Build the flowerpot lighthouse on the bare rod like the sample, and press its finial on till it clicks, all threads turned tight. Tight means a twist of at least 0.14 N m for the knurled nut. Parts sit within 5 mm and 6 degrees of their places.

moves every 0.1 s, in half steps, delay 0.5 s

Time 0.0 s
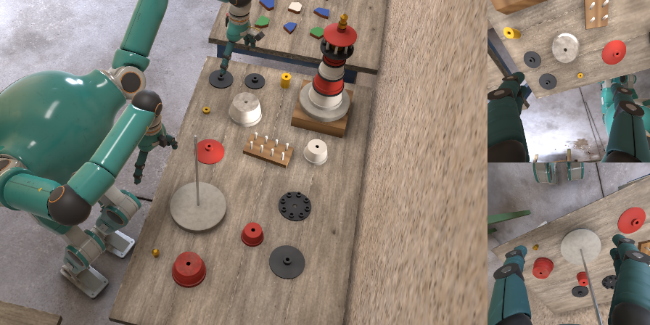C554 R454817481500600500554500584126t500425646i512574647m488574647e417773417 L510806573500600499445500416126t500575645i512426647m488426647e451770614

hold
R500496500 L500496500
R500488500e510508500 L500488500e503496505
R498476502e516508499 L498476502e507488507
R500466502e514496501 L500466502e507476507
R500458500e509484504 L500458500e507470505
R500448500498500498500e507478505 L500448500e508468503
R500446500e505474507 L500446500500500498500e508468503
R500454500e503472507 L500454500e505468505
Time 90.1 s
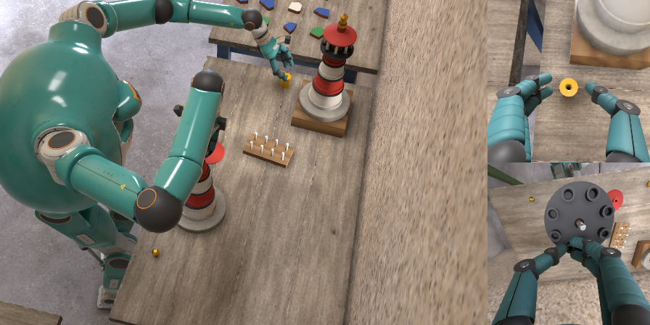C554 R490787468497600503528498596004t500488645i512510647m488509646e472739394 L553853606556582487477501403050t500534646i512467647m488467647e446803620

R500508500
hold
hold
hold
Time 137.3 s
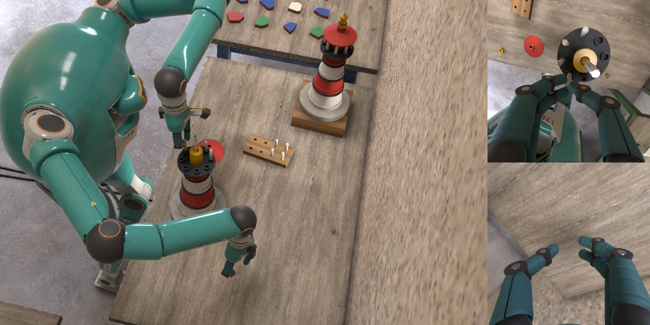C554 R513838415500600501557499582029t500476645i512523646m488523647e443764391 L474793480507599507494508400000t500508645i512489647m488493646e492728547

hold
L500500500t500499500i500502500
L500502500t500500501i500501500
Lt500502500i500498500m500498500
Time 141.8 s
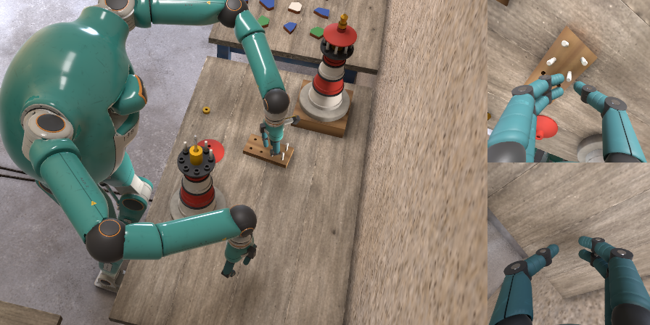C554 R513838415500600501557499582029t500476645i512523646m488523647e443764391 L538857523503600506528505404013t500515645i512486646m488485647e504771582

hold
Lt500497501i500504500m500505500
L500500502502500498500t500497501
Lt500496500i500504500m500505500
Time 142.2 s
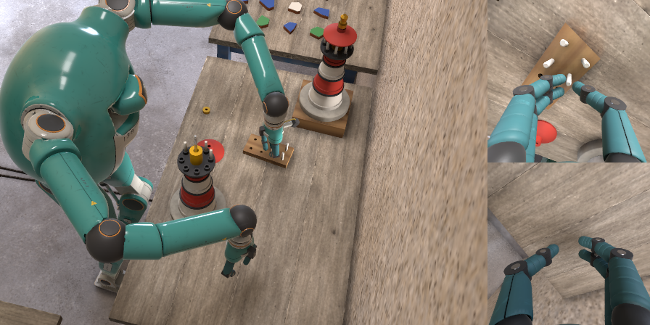C554 R513838415500600501557499582029t500476645i512523646m488523647e443764391 L538859523503600506528505404009t500513645i512487646m488487646e504772581

L500498500t500495500i500504500m500505500
L500496500t500499500i500499500m500505500
L500492500t500498499i500502499m500501499e502490498
L500484500t500499499e502484500
L500472500t500497499i500504499m500500499
L500454500
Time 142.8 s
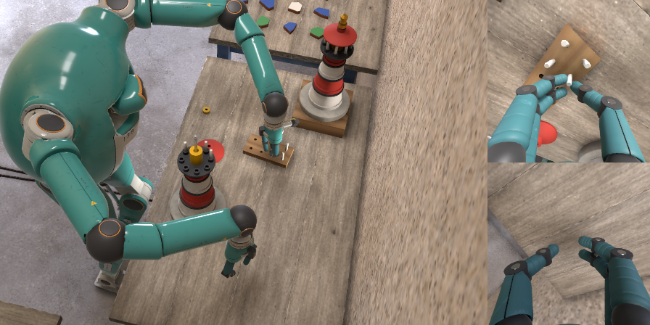C554 R513838415500600501557499582029t500476645i512523646m488523647e443764391 L538859523503600507528506404002t500510646i512490647m488492647e504772581

L498440500
L496424499500496502500
L490414498500494502500
L482404499500494500500
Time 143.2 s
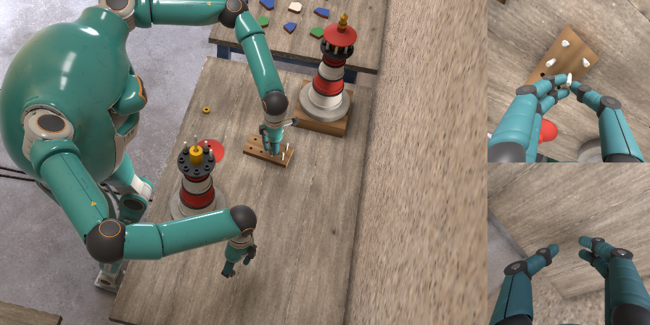C554 R513838415500600501557499582029t500476645i512523646m488523647e443764391 L538855523504600507528506404001t500510645i512490646m488494646e505769582

L474398497500492500500
L464396496500492500500
L457400492500492500500
L451404489502492502500e487442504
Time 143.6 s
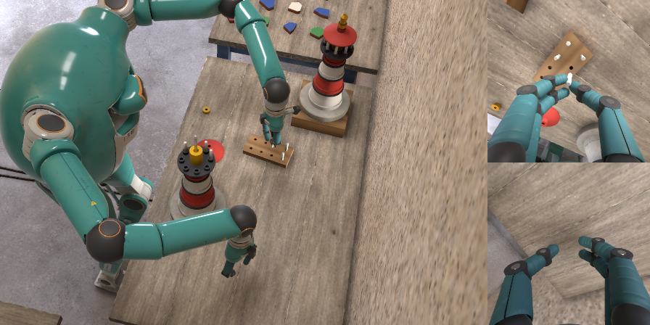C554 R513838415500600501557499582029t500476645i512523646m488523647e443764391 L537839523503600507530506405000t500509646i512490647m488494646e504760585

L450406487502492502500e486444499
L444410484500492500500e484448497
L441410479500492500500
L438414474500494502500
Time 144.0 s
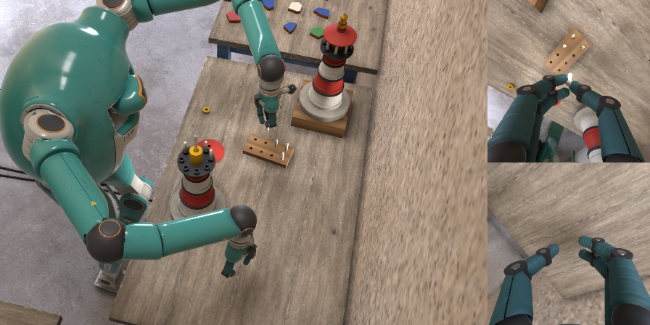C554 R513838415500600501557499582029t500476645i512523646m488523647e443764391 L530817522503600506536505407000t500509646i512490647m488494646e502748588

L434420470500494502500
L431424463502492502500
L431428457502492500500
L430436451500492500500
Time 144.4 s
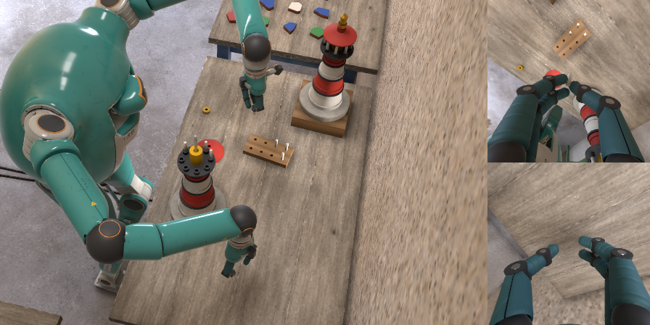C554 R513838415500600501557499582029t500476645i512523646m488523647e443764391 L518797519503600507541505409000t500509646i512490647m488494646e498736588

L427442444500492502500
L426454436500492502500e477458439
L428466428500492500500
L431484420500492500500
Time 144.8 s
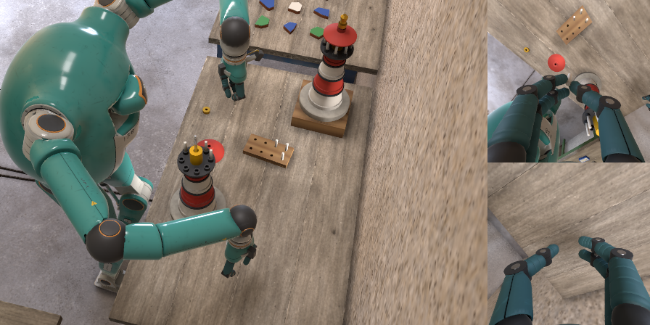C554 R513838415500600501557500582029t500476645i512523646m488523647e443764391 L503780511502600507546506411000t500509646i512490647m488494646e495727581

L436502415500494500500
L446528415500492500500
L458550419498492500500
L471570434498494502500
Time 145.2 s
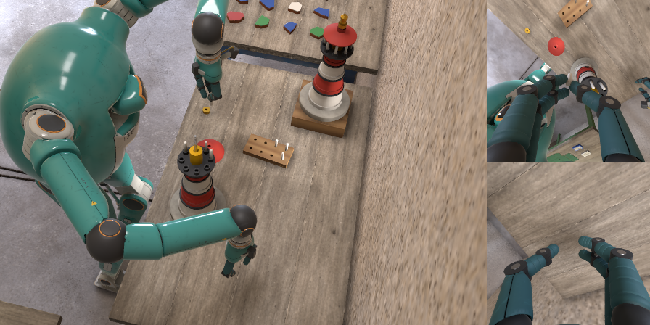C554 R513838415500600501557500582029t500476645i512523646m488523647e444765391 L487770497501600507552506415000t500509646i512490647m488494646e490718568

L480580452498494502500
L491574474498494500500
L496556489500496500500
L500530498500498500500
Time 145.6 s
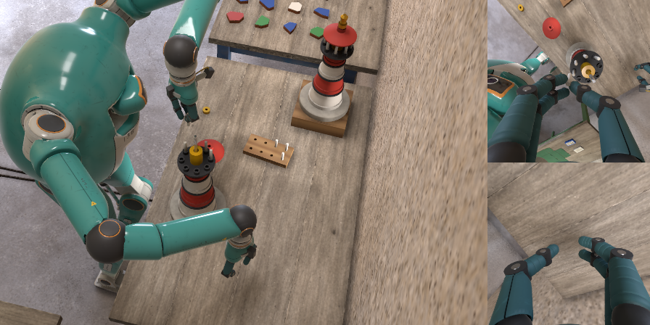C554 R513838415500600501557500582029t500476645i512523646m488523647e443764391 L475775479501600508556506418000t500509646i512490647m488494646e486718549

L500508500
hold
L500500500
hold
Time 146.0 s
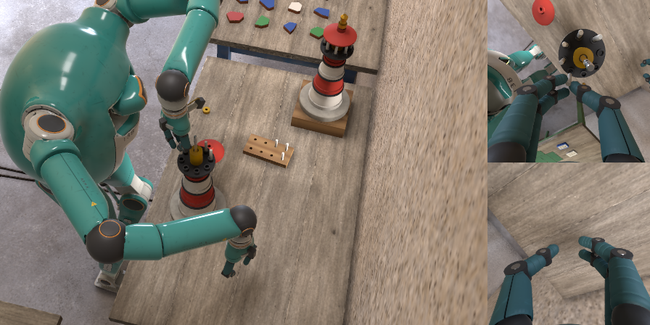C554 R513838415500600501557500582029t500476645i512523646m488523647e443764391 L472790472500600508560506420000t500509646i512490647m488494646e487725541

L500506498502500498500
L500510498505500497500
L500512498505500497500
L500512500
L500514500
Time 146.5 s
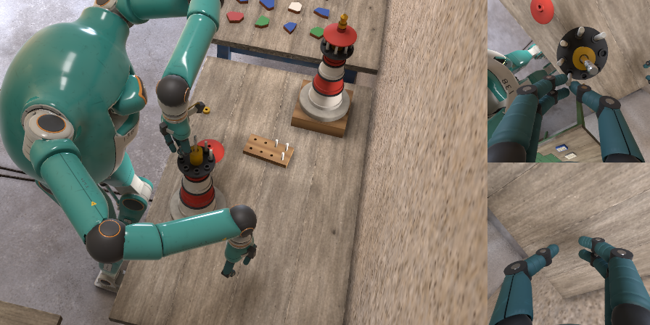C554 R513838415500600501557499582029t500476645i512523646m488523647e443764391 L472791472500600507560506420000t500509646i512490647m488494646e487726541

L500512500
L500508500
hold
hold
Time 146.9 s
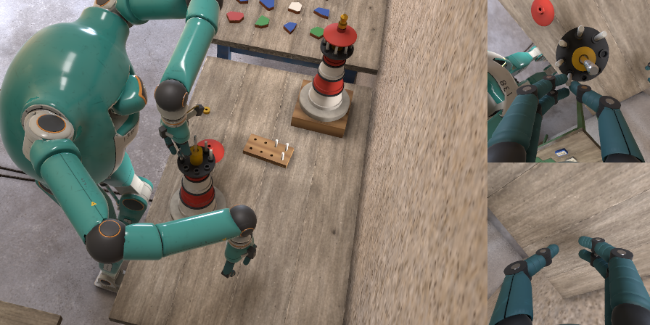C554 R513838415500600501557499582029t500476645i512523646m488523647e443764391 L472794471502599510560507420000t500509646i512490647m488494646e487726539

hold
Lt500499500i500502499
L500502500t500499500i500501500
Lt500502500i500498500m500498500
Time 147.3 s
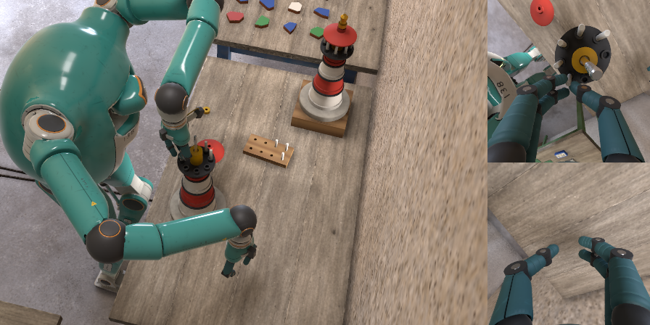C554 R513838415500600501557499582029t500476645i512523646m488523647e443764391 L472795472502599510560507420000t500509646i512490647m488494646e487727539

L500498500t500503500i500497500m500497500
L500486500t500504500i500496500m500495500
L500474500t500507500i500493500m500492501
L500462500i500495500m500492501
L500452502
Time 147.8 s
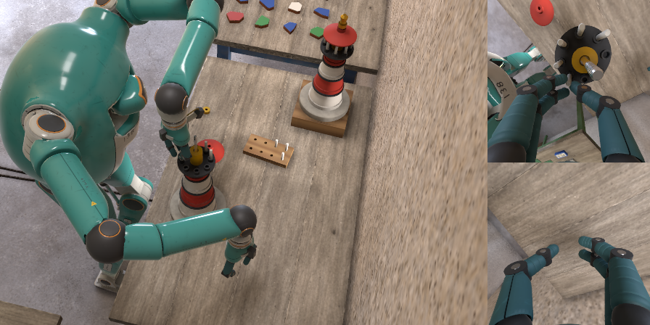C554 R513838415500600501557499582029t500476645i512523646m488523647e443764391 L472796472502599510560507420001t500510646i512490647m488494646e487727539

L501440506500496500500
L501430514500490500500m500498500
L505428538500484502500e492460543
L511434565500480502500
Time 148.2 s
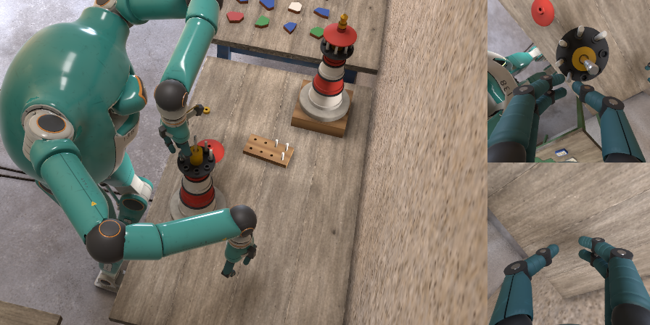C554 R513838415500600501557499582029t500476645i512523646m488523647e443764391 L472791472502599510560507420014t500516646i512484647m488487646e486725539

L519464587500480500500
L527496596500478500500
L534522594500478500500
L541538589500478500500
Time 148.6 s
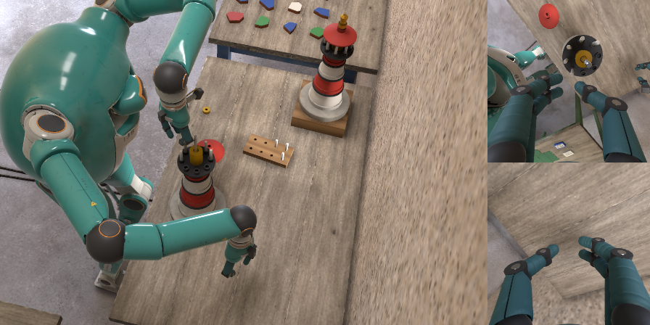C554 R513838415500600501557499582029t500476645i512523646m488523647e443764391 L473776475501600510565507424017t500518646i512483647m488484646e484718545

L546550580502478502500
L550558572502478502500
L556564563500478500500e513528565
L559568555500478500500
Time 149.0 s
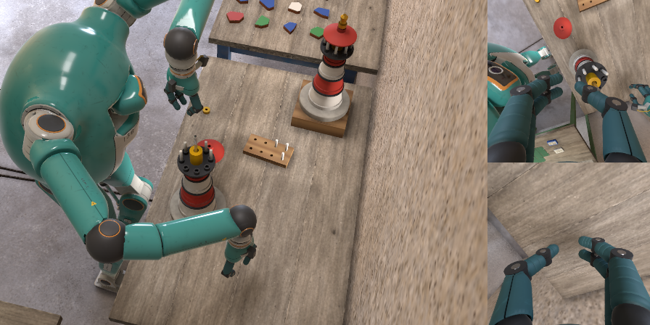C554 R513838415500600501557499582029t500476645i512523646m488523647e443764391 L478773495500600509577506436017t500518646i512483647m488483646e488715565

L560570548500478500500
L563576542500478500500
L569574533498478498500
L570574527498478498500
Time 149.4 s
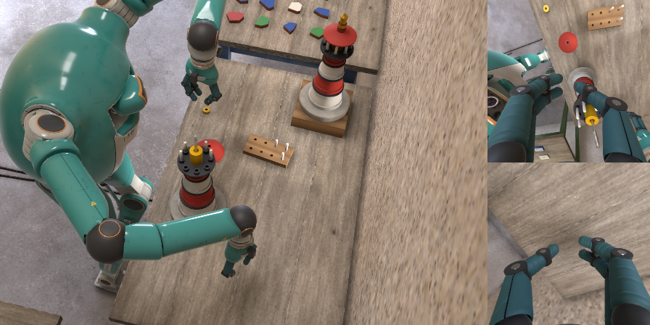C554 R513838415500600501557499582029t500476645i512523646m488523647e443764391 L489786511497600508586506450017t500518646i512483647m488483646e492722582

L569576521500480500500
L570576515500480500500
L574576509500478500500
L575576503498478498500e518542481
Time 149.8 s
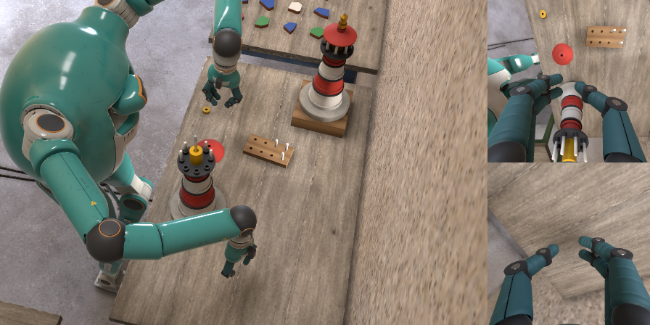C554 R513838415500600501557500582029t500476645i512523646m488523647e443764391 L503802520496600507593506465018t500518646i512483647m488483646e495731590

L573576499498478498500
L572576495498478498500
L573576489498478498500
L572576485500478498500
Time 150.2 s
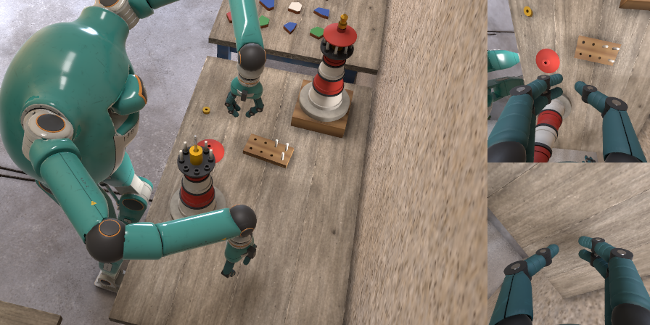C554 R513838415500600501557500582029t500476645i512523646m488523647e443764391 L519818524494600506598507480018t500518646i512483647m488483646e499741590

L566574482500480500500
L559568480498482498500
L541560485498486498500
L524546490
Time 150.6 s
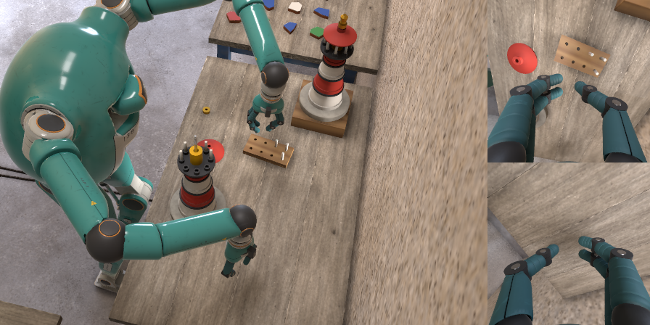C554 R513838415500600500557500582029t500476645i512523646m488523647e443764391 L535835523494600504600506497018t500518646i512483647m488483646e503752583

L511526494500498498500
hold
hold
hold
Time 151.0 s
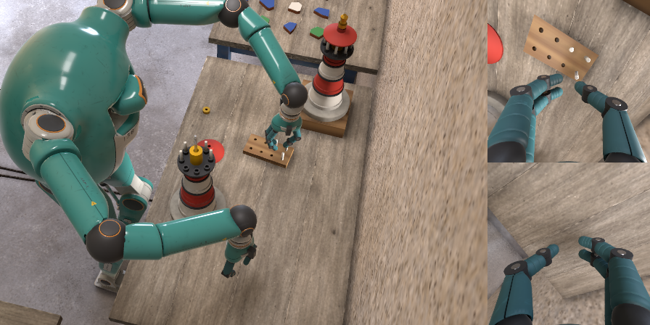C554 R513838415500600500557500582029t500476645i512523646m488523647e443764391 L547850520494600503599506510018t500518646i512483647m488483646e505766572

L500514500t500498499i500502499m500501500
L500528500t500497499
L500528500t500498500i500501500
L500516498t500498500i500501500
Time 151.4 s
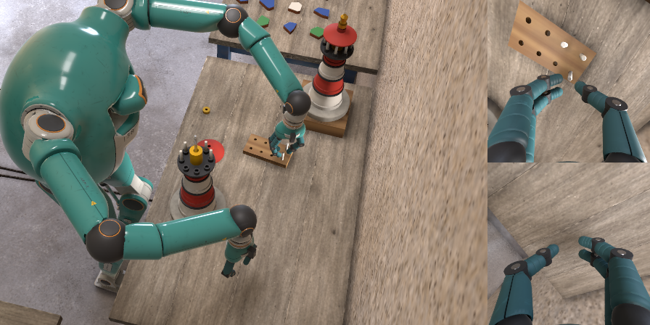C554 R513838415500600501557499582029t500476645i512523646m488523647e443764391 L548853519494600504599505511018t500518646i512483647m488483646e505768569

Li500501500m500501500
L500502500i500502500m500502500
Lt500498500m500501500
Lt500500501m500502500
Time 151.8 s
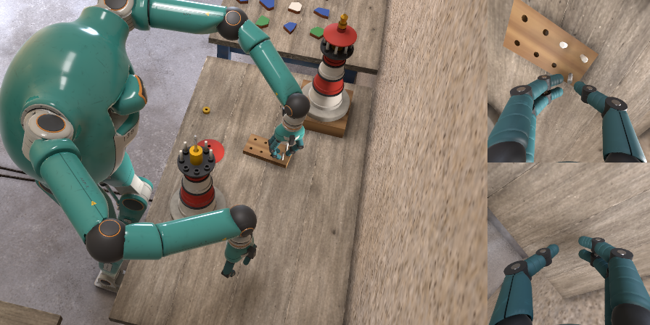C554 R513838415500600501557500582029t500476645i512523646m488523647e443764391 L548858519494600504599505511014t500516645i512484646m488484646e505771568

Lt500498500
Lt500501500
Lt500495500i500504500m500503500
Lt500495500m500504500
L500502500t500495500i500505500m500504500
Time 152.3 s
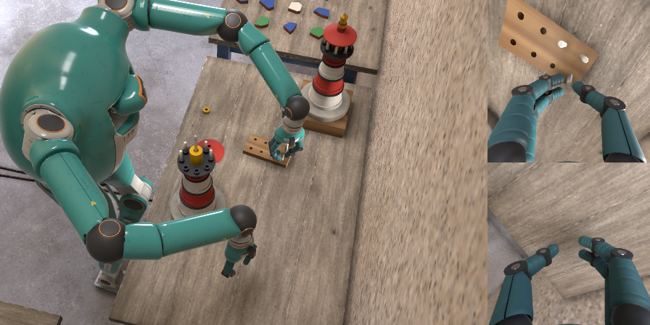C554 R513838415500600501557499582029t500476645i512523646m488523647e443764391 L549858519495600503599505511010t500514646i512486646m488486646e505772568

Lt500494500i500505500m500505500
L500500500t500499500i500501500m500505500
L500496500i500499500m500505500
L500494500t500497499i500503499m500500499
L500482500t500496498m500500499
L500470500i500504499
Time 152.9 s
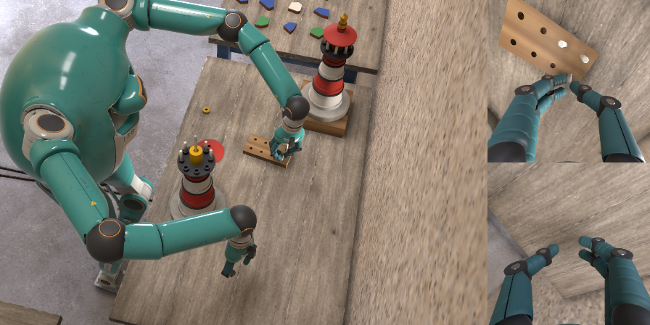C554 R513838415500600501557499582029t500476645i512523646m488523647e443764391 L549859519495600503599505511003t500509646i512489647m488490646e505772568

L500454500t500497499
L499442496
L498430487500496500500
L494424475500494500500
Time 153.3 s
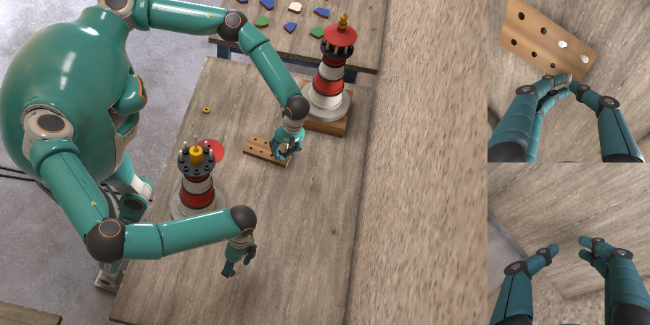C554 R513838415500600501557500582029t500476645i512523646m488523647e443764391 L548858519495600504599505511000t500508646i512489647m488494646e505771569

L489418459500492500500
L483416450500490500500
L477416445500490502500
L476418443500492502500
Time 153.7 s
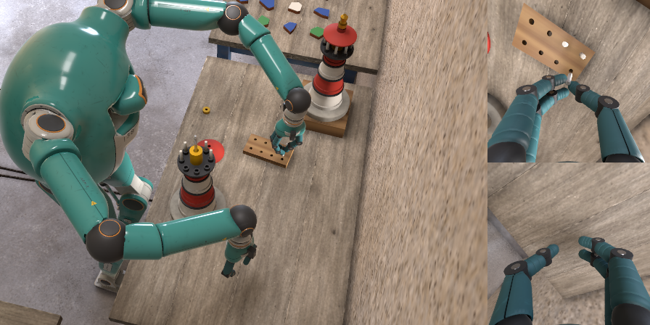C554 R513838415500600501557499582029t500476645i512523646m488523647e443764391 L549847518495600503599505511000t500507646i512489647m488493646e505763570

L472420442500492500500
L468424441500490500500
L462424440500490500500e483454460
L458426441500492500500e479454460
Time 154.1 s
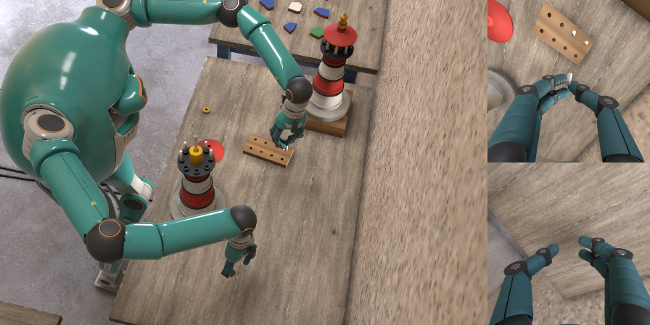C554 R513838415500600501557500582029t500476645i512523646m488523647e443764391 L546829509495600503598505518000t500507646i512489647m488493646e504754565

L454430443500492500500
L450430442500490500500
L441440445500490502500
L437444446500492500500
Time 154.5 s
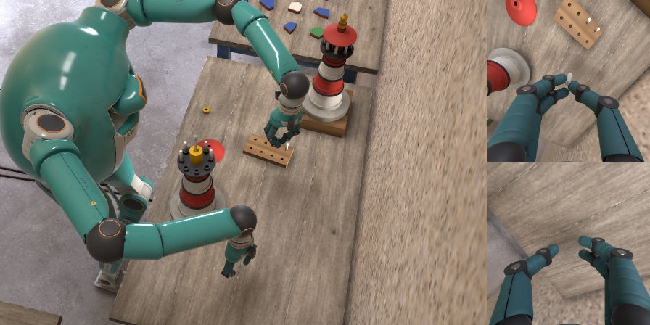C554 R513838415500600501557500582029t500476645i512523646m488523647e443764391 L539812496494600502597505525000t500507646i512489647m488493646e501745557

L428448448500492500500
L421456451500490500500
L415466456500490502500
L410480459500492502500
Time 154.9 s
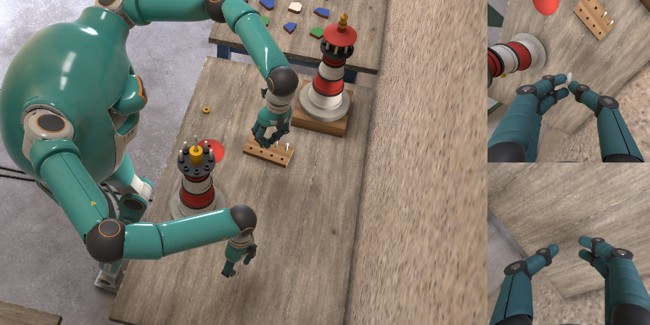C554 R513838415500600501557500582029t500476645i512523646m488523647e443764391 L527795482494600502595505532000t500507646i512489647m488493646e496737548

L412500468500492500500
L421518477500492500500
L443530488498494502500
L468534496498496502500
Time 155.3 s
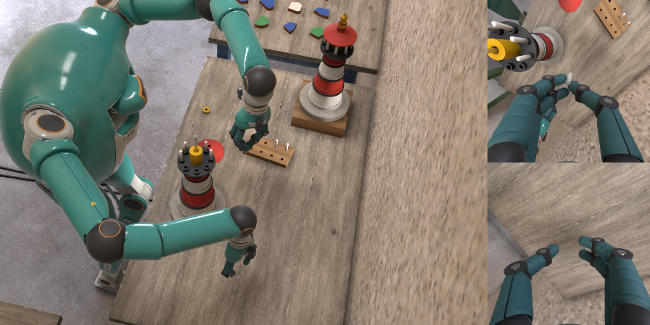C554 R513838415500600501557500582029t500476645i512523646m488523647e443764391 L512786473494600501592505538000t500507646i512489647m488493646e490729542

L488524500500496500500
hold
hold
hold
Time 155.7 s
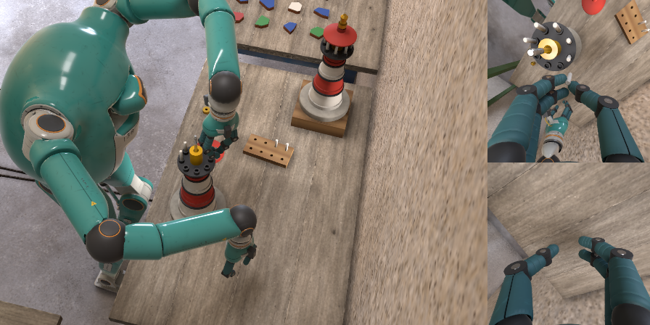C554 R513838415500600501557499582029t500476645i512523646m488523647e443764391 L494787466494600501590505543000t500507646i512489647m488493646e488727541

L504506499503500507500
L507510497504502513500
L504514499
L502514500502500502500
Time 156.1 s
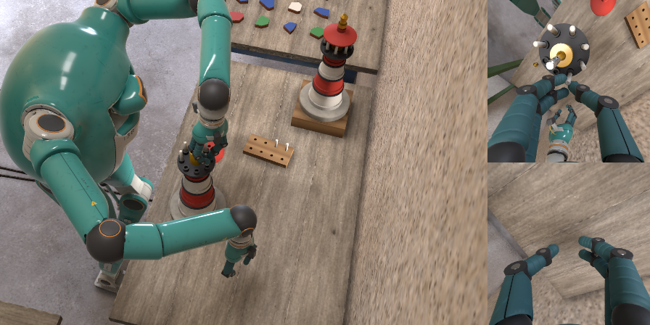C554 R513838415500600501557499582029t500476645i512523646m488523647e443764391 L491791466494600501589505545000t500507646i512489647m488493646e488727541

L500512500
L498512500
L500508500
hold
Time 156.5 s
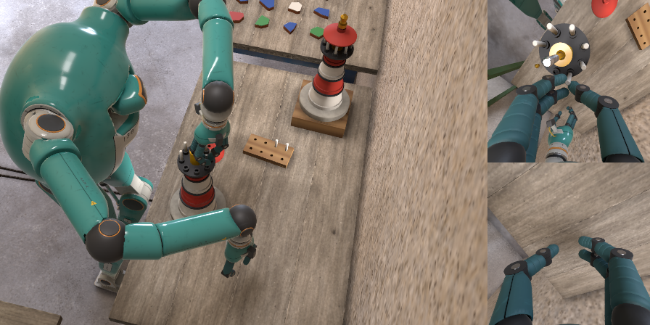C554 R513838415500600501557500582029t500476645i512523646m488523647e443764391 L492793466489599502589509545000t500507646i512489647m488493646e489730539

hold
hold
L500502500t500499499
Lt500499500i500501500
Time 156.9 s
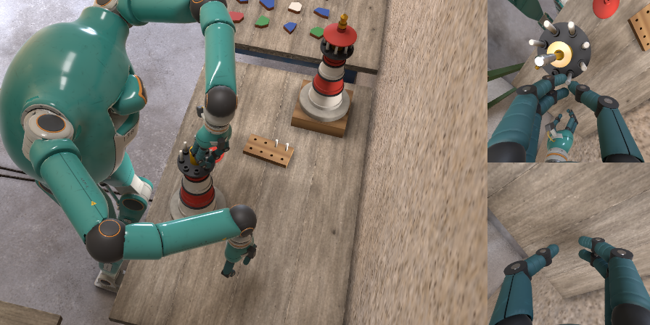C554 R513838415500600501557499582029t500476645i512523646m488523647e443764391 L492795466489599503589509545000t500507646i512489647m488493646e489731539

L500502500t500501500i500499500m500499500
L500498500t500502500i500497500m500497500
L500488500t500503500i500496500m500496500
L498474500t500505500i500495500m500495500
L500460500t500509500i500495500m500492501
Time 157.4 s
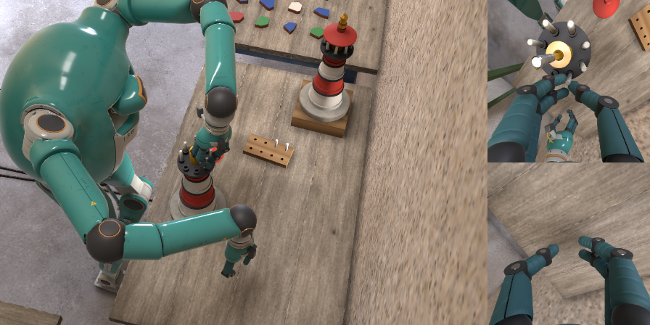C554 R513838415500600501557499582029t500476645i512523646m488523647e443764391 L492795466489599503589509545000t500508646i512489647m488493646e489731539

L504454501
L525462509500506500500i500499499
L549478521500516500500
L573500536500524500500
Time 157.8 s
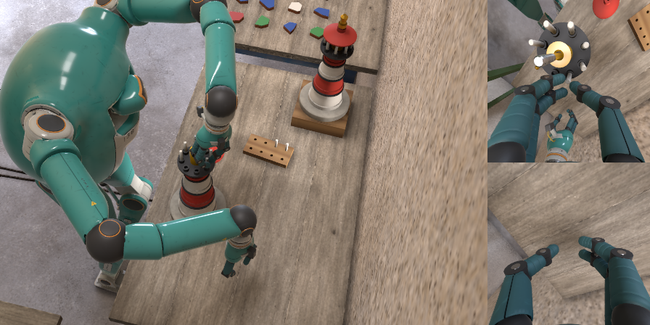C554 R513838415500600501557500582029t500476645i512523646m488523647e443764391 L492793466489599503589509545006t500511646i512485648m488490646e489730539

L585522546500530500500m500499500
L586536554498532498500
L579544559498532498500
L572548564500534498500
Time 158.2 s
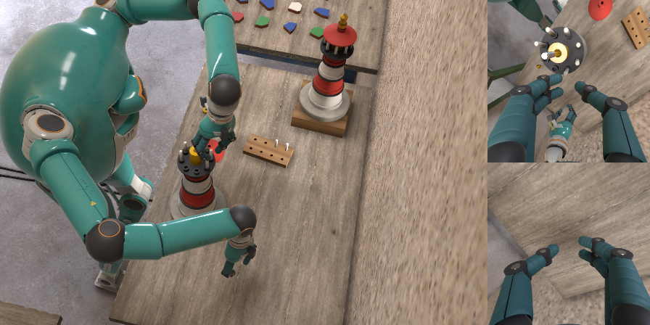C554 R513838415500600501557499582029t500476645i512523646m488523647e443764391 L497785468489599503591509540018t500518646i512483647m488484646e488729540

L567552567500534498500
L562554570498534498500
L556558571498534498500
L550562574498532498500
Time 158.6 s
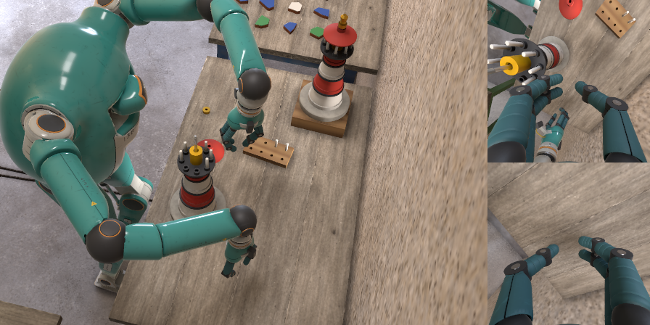C554 R513838415500600501557499582029t500476645i512523646m488523647e443764391 L515792479490599505598509518018t500518646i512483647m488483646e494735547

L543564575498532500500
L539566576500534500500
L533570575500534498500e510526557
L527574574498534498500e508526558
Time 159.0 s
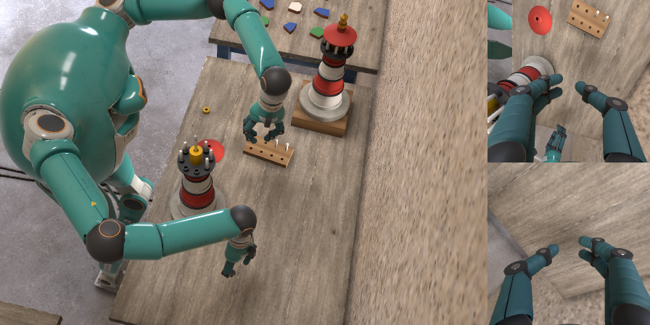C554 R513838415500600501557499582029t500476645i512523646m488523647e443764391 L529804495493600507599507492018t500518646i512483647m488483646e500741558

L522576571498534500500
L518582568498532500500
L513588561498532500500
L507590550498532500500
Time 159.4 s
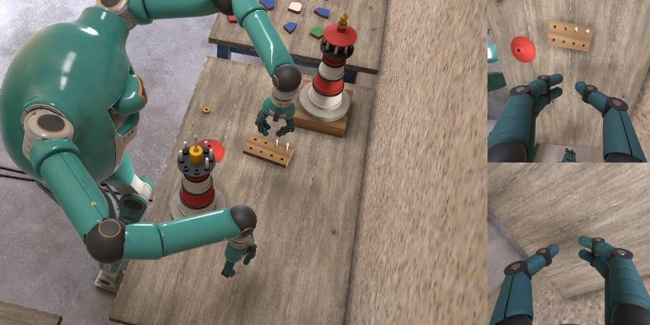C554 R513838415500600501557499582029t500476645i512523646m488523647e443764391 L538818511495600508594507467018t500518646i512483647m488483646e503748571

L503588537500530500500
L500574522500522500500
L500556510500512500500
L502530502
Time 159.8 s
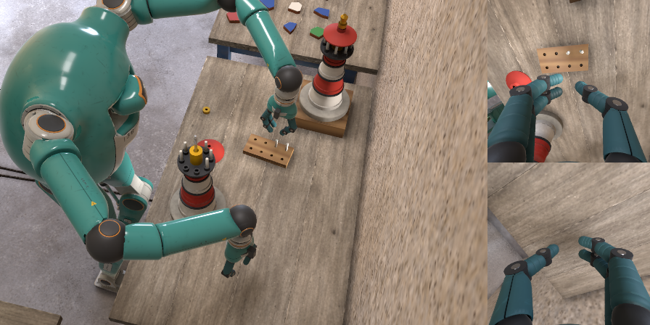C554 R513838415500600501557499582029t500476645i512523646m488523647e443764391 L542836526497600507583506445018t500518646i512483647m488483646e504757582

L500510500500502498500
L500500500
hold
L500502500t500496499i500504500m500503500
